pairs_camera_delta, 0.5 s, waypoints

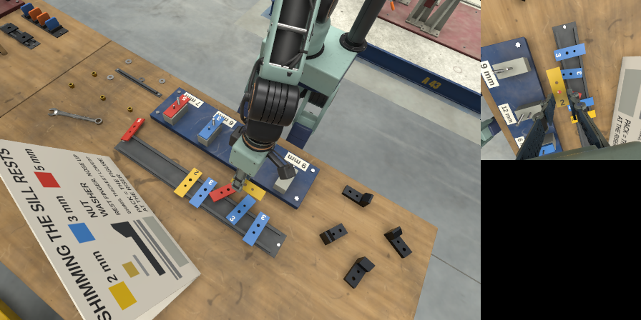R 5 48 639, -16 49 86, -53 69 -50, 29. Base. Camera 689, 8 -46 -88

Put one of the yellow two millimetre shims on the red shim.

position x=-73 y=-114 z=+25 rotation rx=-4.0 ry=+20.2 rz=+31.8 grip=-5
